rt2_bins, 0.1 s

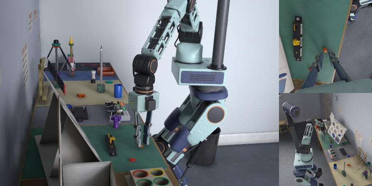R 276 547 772, 0 0 -100, -84 -55 0, 23. Base. Camera 346 1745 1322, -4 -95 -30, -100 3 4

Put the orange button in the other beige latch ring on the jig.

0 128 128 126 128 128 128 213 128 128 128
